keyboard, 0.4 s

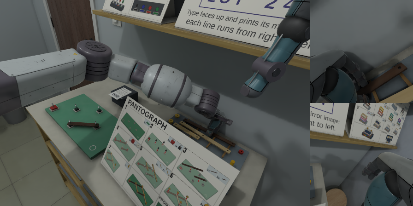R 192 87 174, 0 100 -1, 100 0 7, 119, tips 21 -14 152, 30 130 154, 6 130 155. L 312 579 592, 0 100 0, -66 0 -75, 16, tips 22 -39 153, 33 -76 154, 9 -75 155. Base. Camera 609, 3 58 81, 100 -6 0

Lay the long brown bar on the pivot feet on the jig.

L> a3 r19 s4 x15
